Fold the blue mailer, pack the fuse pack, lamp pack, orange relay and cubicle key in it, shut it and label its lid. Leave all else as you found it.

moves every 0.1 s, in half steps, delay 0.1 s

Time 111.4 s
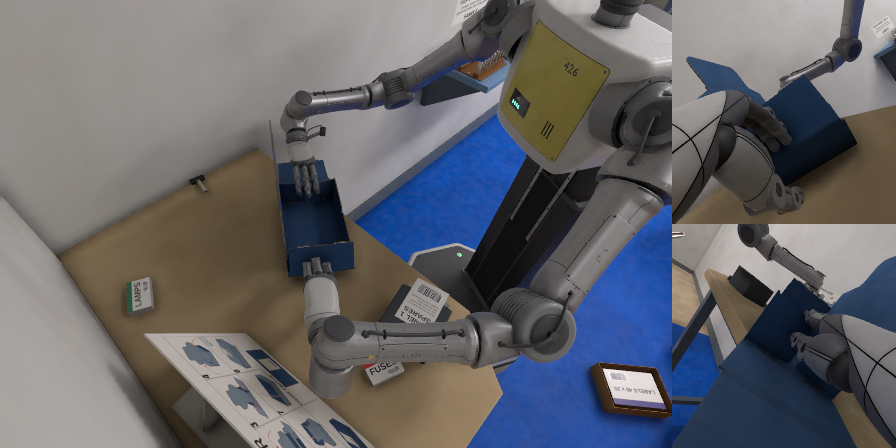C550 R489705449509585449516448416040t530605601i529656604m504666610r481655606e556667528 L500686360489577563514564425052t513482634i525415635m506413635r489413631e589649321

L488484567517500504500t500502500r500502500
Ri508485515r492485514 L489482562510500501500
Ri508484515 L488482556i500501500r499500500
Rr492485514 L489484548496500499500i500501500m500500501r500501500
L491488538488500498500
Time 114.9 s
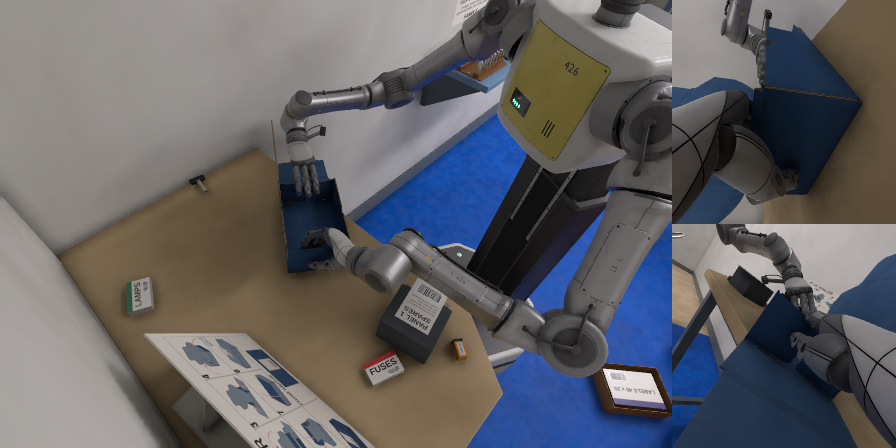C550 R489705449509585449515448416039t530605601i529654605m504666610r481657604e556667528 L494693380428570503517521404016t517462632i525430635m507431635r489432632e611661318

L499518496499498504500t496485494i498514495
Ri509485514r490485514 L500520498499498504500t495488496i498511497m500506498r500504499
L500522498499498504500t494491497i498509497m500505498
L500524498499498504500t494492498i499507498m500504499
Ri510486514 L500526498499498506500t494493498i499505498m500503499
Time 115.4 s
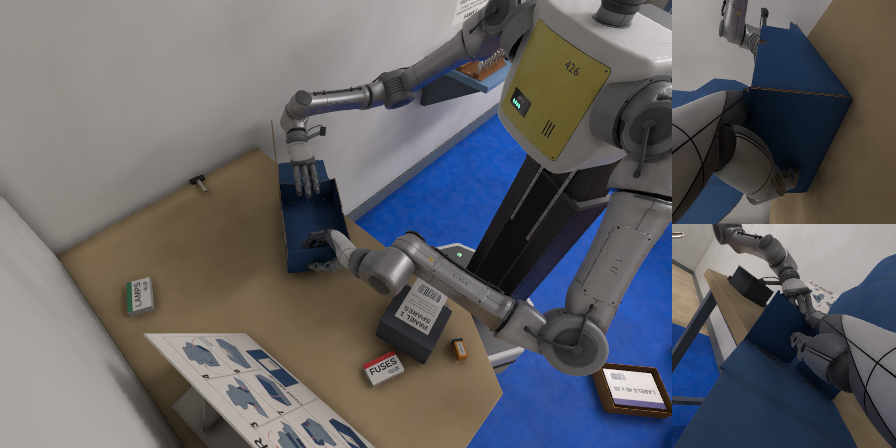C550 R489705449509585449515448416040t530605601i529655604m504666610r481657604e556667528 L494694380425566501517521404011t517461632i524435634m506433634r489432631e613664319

L500530498499498508500t500491498i500504499m500502500r500502499
Ri510485514r490485513 L500532498497498508500t500491498m500501500
L500532498497498508500t500493498i500502500
Lt500495498i499500500r500501500
Ri510485514 L500532500t500497499i500498500m500499500
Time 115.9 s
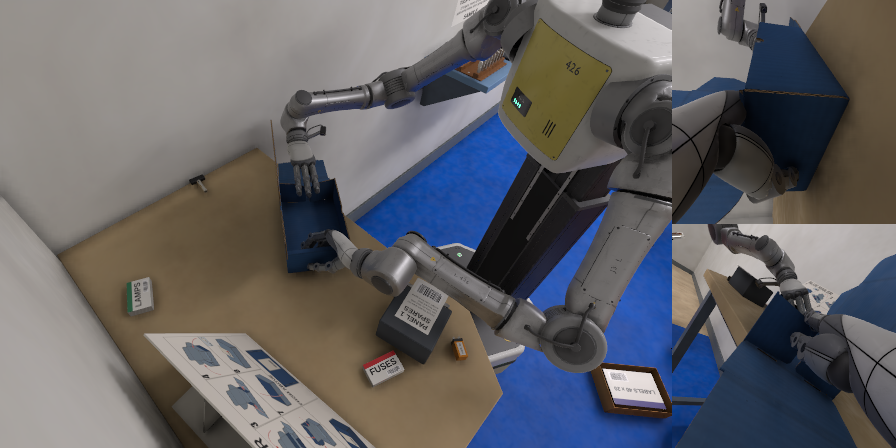C550 R489705449509585449515448416040t530605601i529656604m504666610r481655606e556667528 L494695380424565499519521404009t517461633i524438633m506434634r489433631e614666322

Ri509484515 Lt499499500i500497501m500498501
Lt499500500
Lt500498500i500499501
Rr491487512 Lt500498500m500501500
Lt500498500
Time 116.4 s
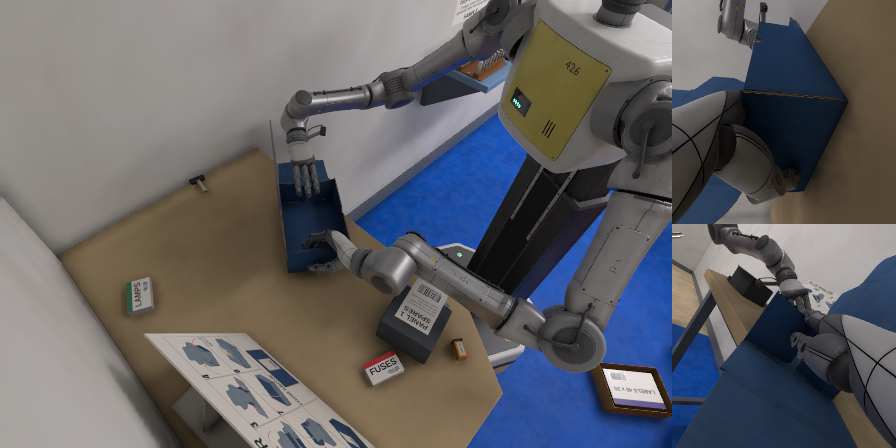C550 R489705449509585449515448416040t530605601i529656604m504666610r480655606e556667528 L494695380424565499519521404013t516463633i524435634m506433635r489433631e614666322

L497526496498502510500t501490497i500505499m500503499r500502500
Rr492487512 L497522496497502508500t502479492i499511496m500505498r500503499
L497520496497502508500t503471487i498514494m500507497r500504499
Ri509483515 L497518496t503472487r500505498
Lt503472487i499512495m500507497
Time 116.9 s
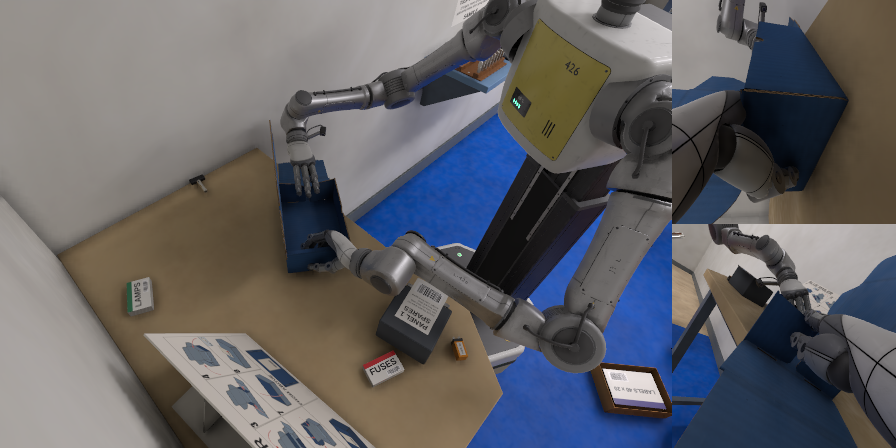C550 R489705449509585449515448416040t530605601i529656604m504666610r480656605e556667528 L494695380425566499519521404006t517460633i523440633m507437634r489434631e614666321

Lt503472488
L500520498t503472488r500504499
L500522498t503472488m499506498
L500524498499504510500t503472487
L500526498500502512500t503474489i498511496
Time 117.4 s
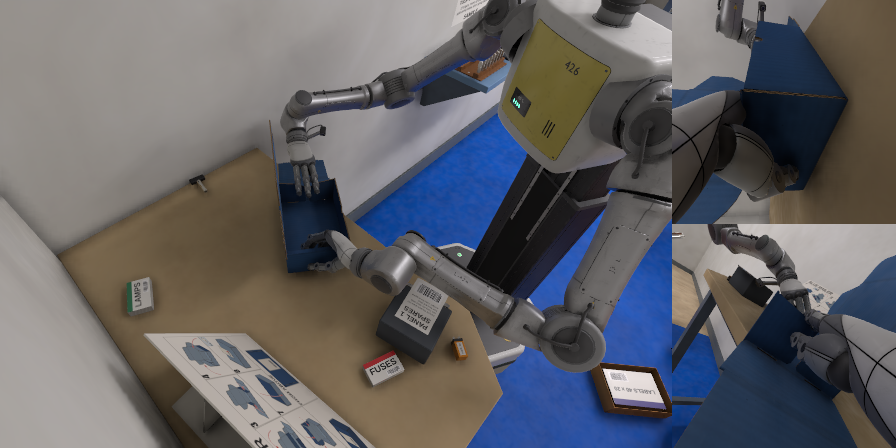C550 R489705449509585449515448416039t530605601i529654605m504666610r480656605e556667528 L494695380425566498520520404005t517459633i525440633m507437634r489433631e614666322

Rr493487512 L500528498500502514500t501487495i499505498m500503499r500502499
Ri510485513 Lt500501500i500500499m501500500r500500499
L500528498498504514500i500499500r500499500
L500530498
L500532498
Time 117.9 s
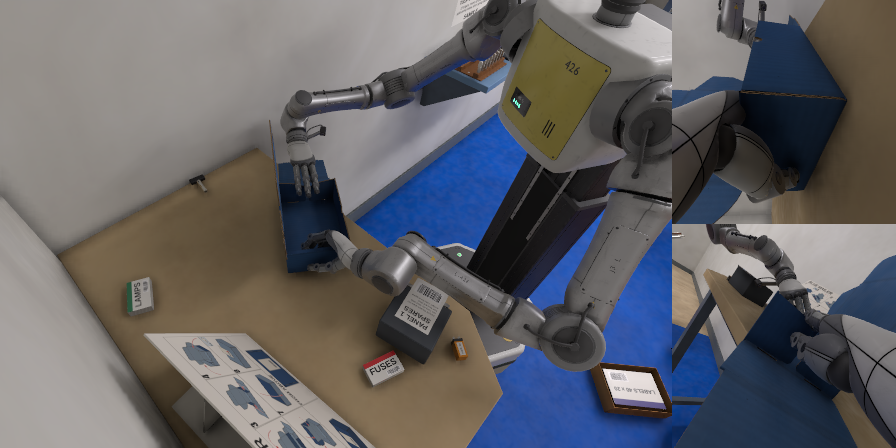C550 R489705450509585449515448416039t530605601i529654605m504666610r481656605e556667528 L494695380424565498520521404008t517462633i525439633m507436634r489432631e615667322

L500532498496502515500i500501500r500501500
L500532498496502517500t501497499m499500499r500502500
L500532498
Ri510486513r493488512 L499534496t501496499
L501536496496502517500t500500501i500496501m500498501r500503500
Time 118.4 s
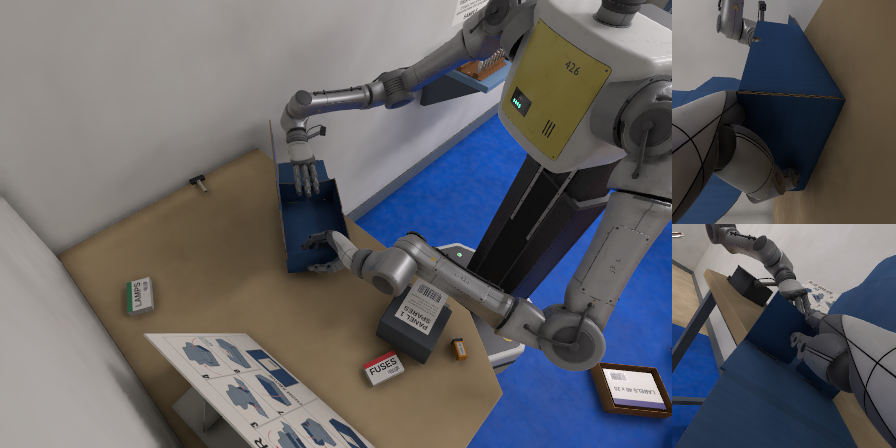C550 R489705449509585449515448416039t530605601i529654605m504666610r481656605e556667528 L494695380423564498520521404009t517462633i525440633m506436634r489433632e615668323

Ri510486513 Lt500496499i500498501m500499501r500502499
Lt500492498i500501500m500501500r500503499
L499538496t500493498i500502500m500501500
Lt500494499m500501500r500502499
L502536498t500496499i500499500
L500532498496504515500t500498499r500501500
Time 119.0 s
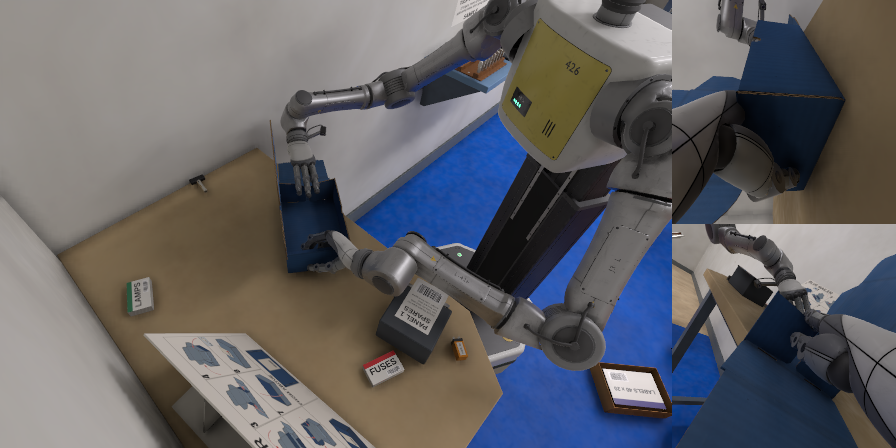C550 R489705450509585449515448416040t530605601i529655604m504666610r481658604e556667528 L494696380423564498520521404008t517462634i525439634m506436634r489434631e615668323

Rr493485514 Lt500499500i500498501m500500501
Lt500499500i500498501m500499501
Rr492485514 L501530496498502514500t500499500
Li500499500
Lt500500499
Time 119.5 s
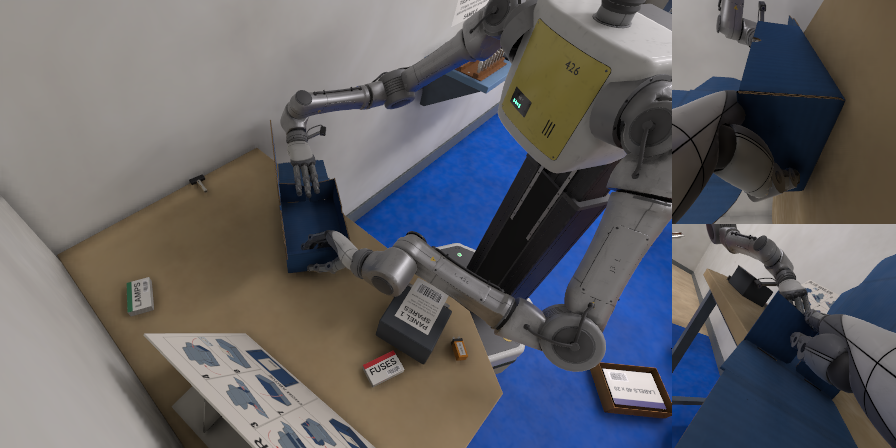C550 R489705449509585449515448416040t530605601i529655604m504666610r481656605e556667528 L494696380423564499520521404011t516463634i525437635m506435635r489434632e615667322

L499526496498504510500t500501500i500499500m500499500
L499518496499504506500
L497502496496506499500t499504501i500496501m500496500r500497500
L495480497492508489500i500495500r500498499
L496468499492508475500t499504500m500497500r500496499
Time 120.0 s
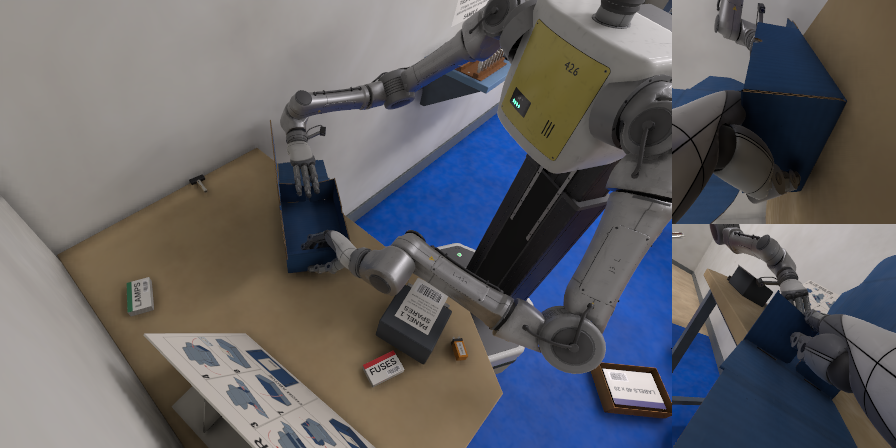C550 R489705449509585449515448416040t530605601i529655604m504666610r481656605e556667528 L494695380427568499519519404017t516466634i525434635m507433635r489432632e613665321

L502468502494508460500i500497500m500498500r500498500
Ri509485514 L507476505497506450500t500502500m500498500r500497500e428432478
L507480505496506444500t499505500i500495500m500495500r500495500e422432491
L507484507497504442500r500495500
Rr491487513 L505488507498504446500
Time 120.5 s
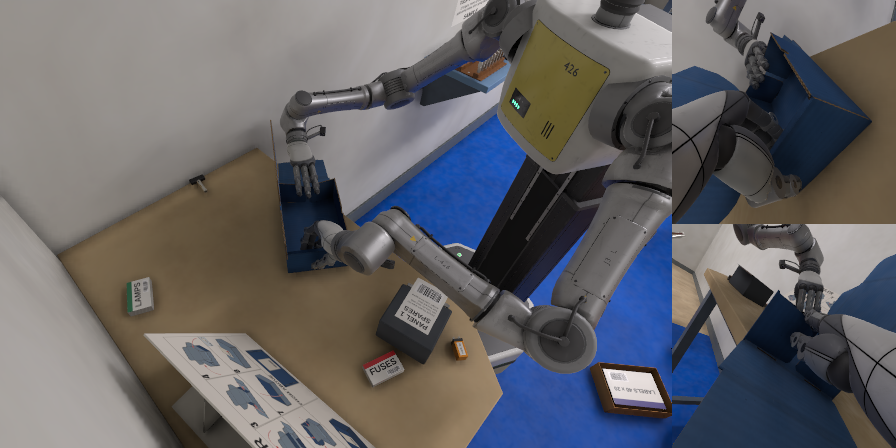C550 R489705449509585449515448416040t530605601i529655604m504666610r482656605e556667528 L496689380459591499518507402028t515471634i525428635m507427635r489427631e597650315

L505494505499502454500
Ri508484515 L503494504499502464500
Rr491484516 L503496504498502476500
Rr491483516
hold
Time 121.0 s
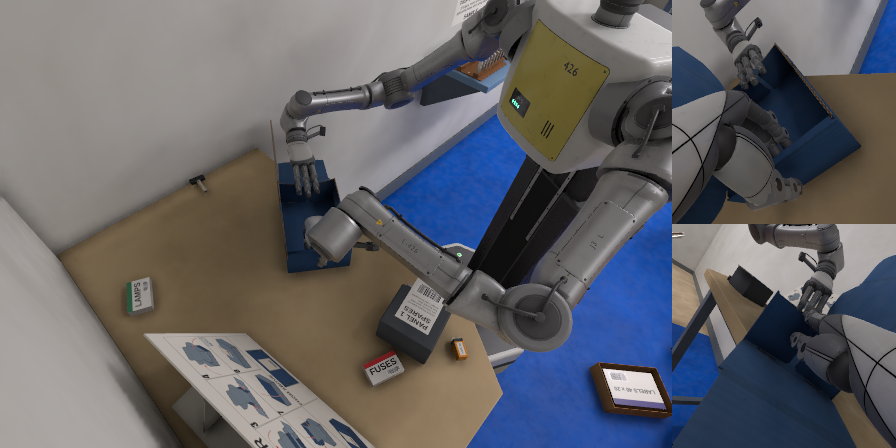C550 R489705449509585449515448416040t530605601i529655605m504666610r481659603e556667528 L499688381490599498517500402032t515473634i525426635m507426635r489425631e583639318

Rr491483516 L498502500
Rr490486513
Rr490485513
Rr490485513
L498504500
Ri509485514
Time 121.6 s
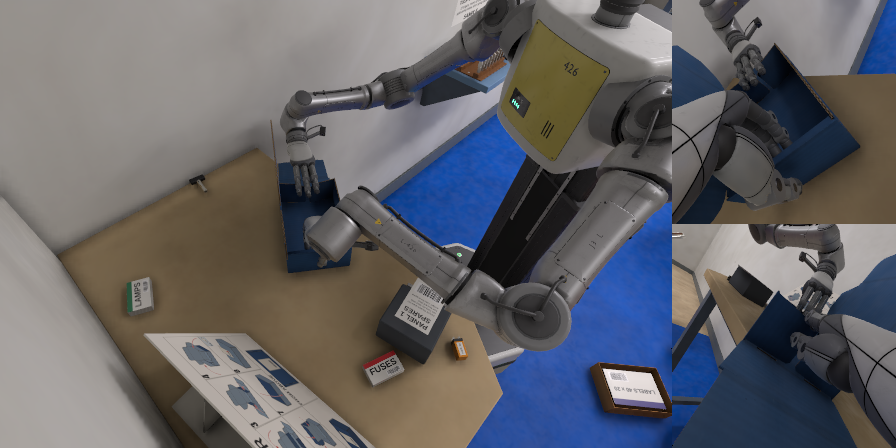C550 R489705449509585449515448416040t530605601i529655605m504666610r481656606e556667528 L499688381490599498517500402032t515473634i525426635m507426635r489425631e583639318

hold
L498502502
hold
Lt500497500i500501500m500502500r500502500
L498504500t500496500i501500500m500501500r500503500
Ri509484514 L498506500t501492498i500503499m500502499r500506500
Lt500498500i500501500m500502500r500501500
L500504502t500497500i500503500m500505500r500503500
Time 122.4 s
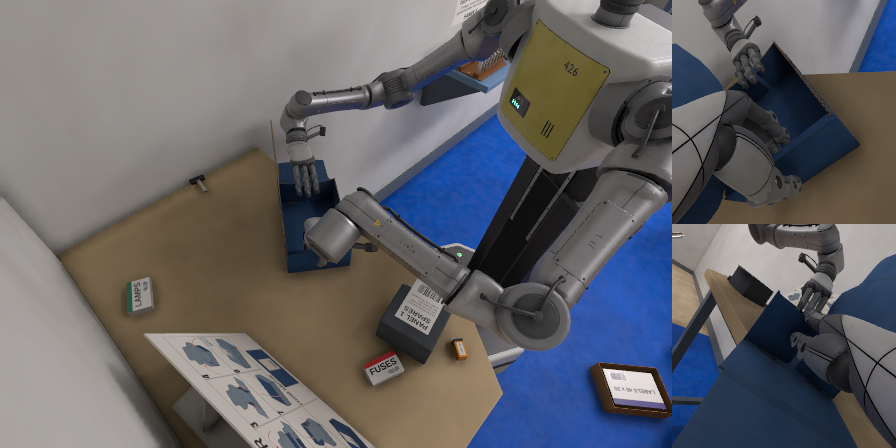C550 R489705449509585449515448416040t530605601i529655605m504666610r481656606e556667528 L499689381490599498517500402026t515469634i525427635m507427635r489428631e583639319

Rr489487512 L500504502r500505500
R505534505 L498504502t501497500i500505500m500505500r500505500
R508530501r489487512 L498504500t501497500i500507500m500505500r500505500
R510518499514502498500 Lt501497500i500503500m500505500r500505500
R508492499 Lt500497500i500504500m500505500r500505500
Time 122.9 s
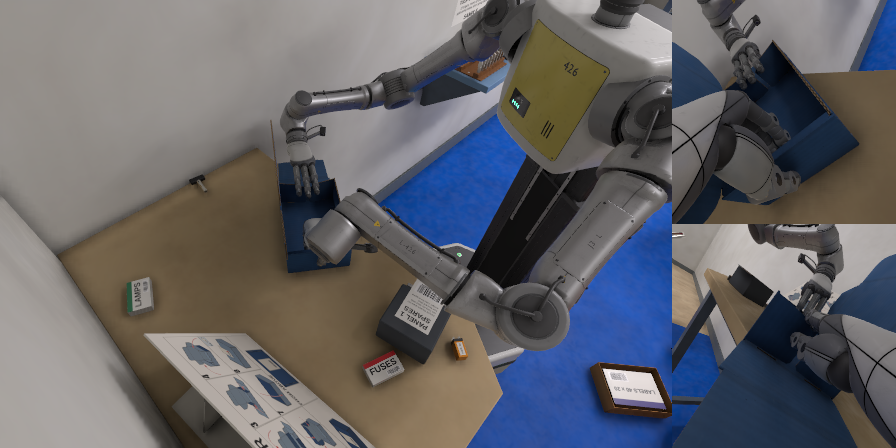C550 R489705449509586449515448416039t530605601i529654606m504666610r480657605e556667528 L499690381490599498517500402016t516465634i525433635m507434635r489434631e583640319

R506466501i509488511 L500500502t501497500i500504500m500504500
R503448508r493490509 Lt501497500m500499500r499500500
R501436508i506498501r498497503 L503500495t500501500i500504500m500499500r500499500
R500440484504500501500i496510491r506506495 L507498479502496500500t501492498i499502499m500503499r500501499
R497454454504500501500i494513488r508509492 L510500460502494500500t501484495i498507497m500507498r500503499
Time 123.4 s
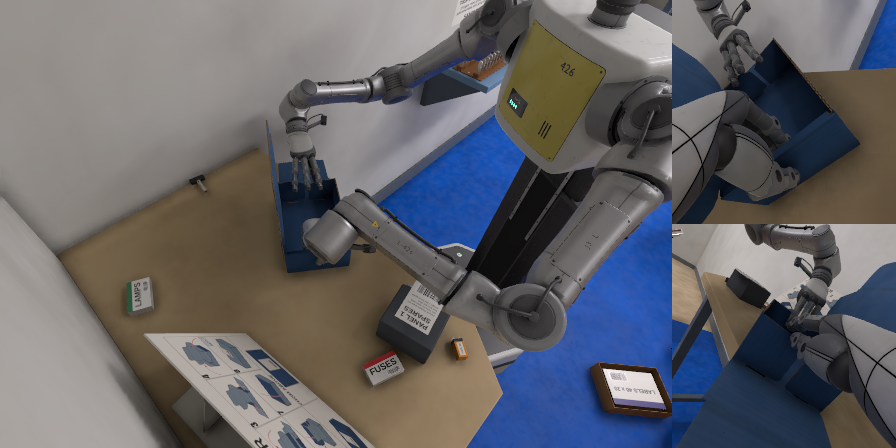C550 R490695450510588453514453413033t530605601i539641617m504666610r470644618e556664533 L498690381490599498517500401009t516462634i525438635m507437635r488437632e583640318

R494458430506500501500i492509492r508508492 L512500442500492502500t502478492i498510496m500508497
R493456424506500501500i494505495r505507492 L512500433500492502500t502480492r500503499
R495454422505502503500 L514500427500490500500t502480492i499511496m499508497
R495454424505502503500r501503497 L515500425500490500500t501482493
R495454424505502503500 L515500425500490500500t501482493i498510496
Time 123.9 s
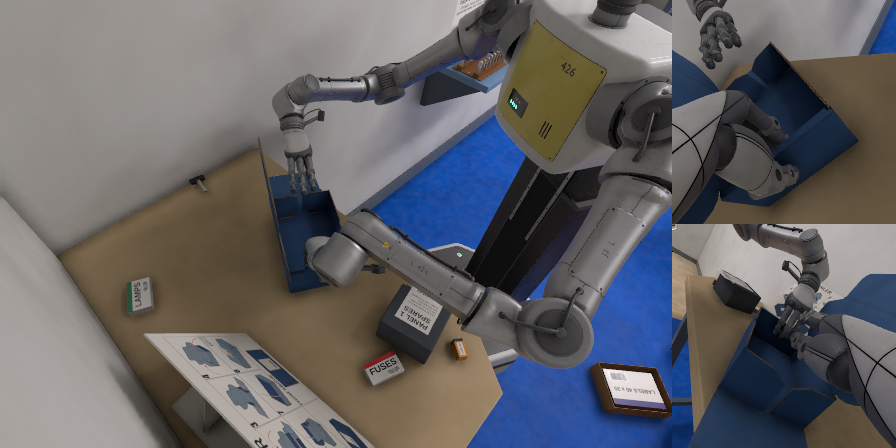C550 R488684434508590458514457411039t530605601i529654605m504666610r481655606e548661525 L501691366490599498524500403005t517459634i525439635m507439635r489439631e590639311

R493454424505502503500 L515500425500490500500t501483494m500507497
R494458430 L514500427500490500500t501484494i499509497
R495462438504500501500 L512498433500490500500t501484494
R494468448 L510498444498492500500t500485494i499508497m499506497
R496474460502500502500 L510500456498494498500t500485495
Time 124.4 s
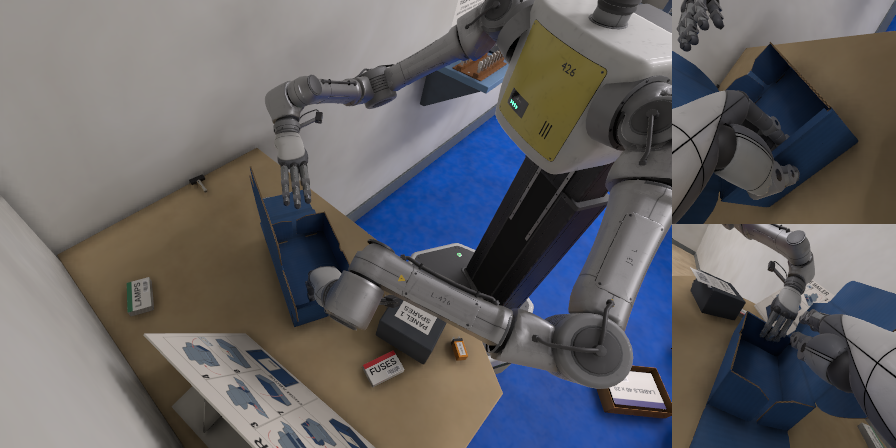C550 R485673415507592462514461409040t530605601i529655605m504666610r481657605e539657513 L504690347490599498533501405005t517460634i525439635m507439636r489439631e599636304

R499486480 L507500477t500485495r500501500
L503498492500498500500t500485495
R502500502 Lt500484494
Lt500484494r500502499
Lt500484494
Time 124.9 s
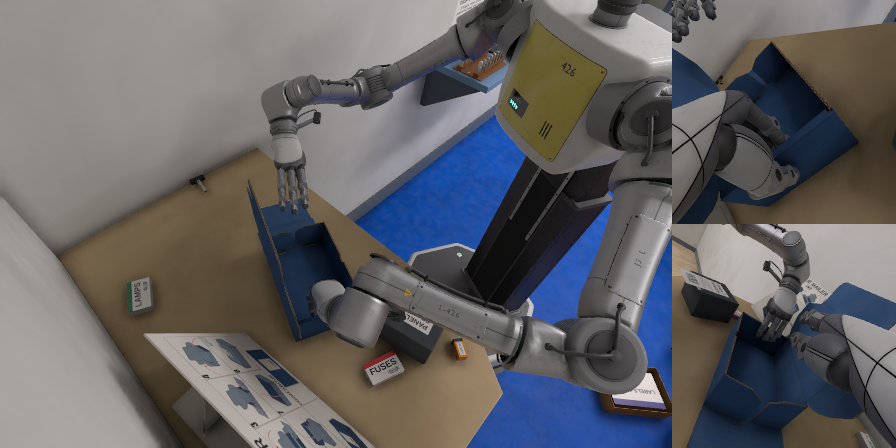C550 R484669410506593463514463408040t530605601i529655605m504666610r481657605e536655509 L505691341490599497535500406005t517460634i524439635m506439635r489439631e601635302

Lt500484494
L503498504t500484494
R503498504 L505496503t500484494
Lt500484494
Lt500484494
Lt499484494
Lt499484494
Rt500499501i500499501m500499500 Lt499484494
Rt496483516i497492509m500483514r500495506 Lt499484494
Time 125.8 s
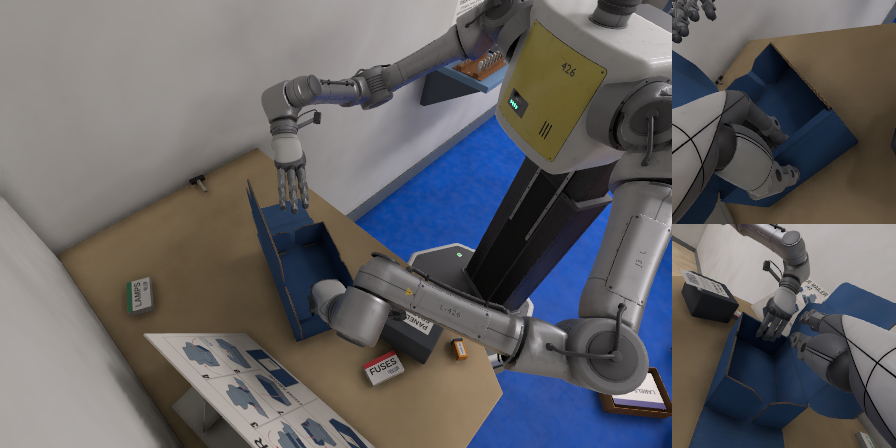C550 R484669410506593463514462408040t530605601i529655605m504666610r481657605e536655509 L505690341490599497535500406005t517460634i524439635m506439635r488439631e602635302

Rt489449533i492481518m499437526r502460524 Lt499484494
Rt483413533i490471522m501396498r505409512 Lt499484494m500507497
Rt483405515i491471518m502407460r508398466 Lt499484494
Ri495476512m502451446r506435443 Lt499484494
Rt495467495r503481456 Lt499484494
